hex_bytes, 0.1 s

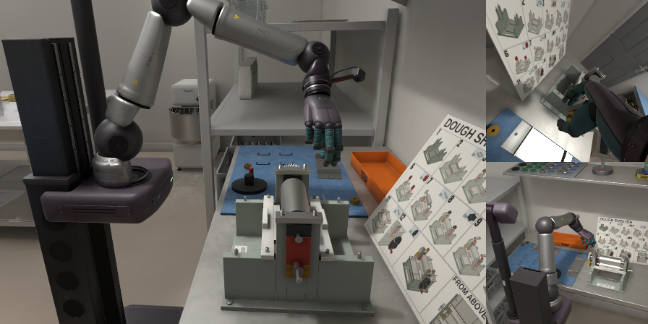R 182 270 767, -1 100 -1, 4 -1 -100, 36, tips 15 21 124, 24 72 125, 6 73 125, -10 41 66, -21 39 59. Base. Camera 439, -1 34 94, 100 2 0

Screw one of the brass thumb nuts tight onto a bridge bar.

8AE77F8B28017FE7C79F2800800800800800800800800800800800800800800800800800800
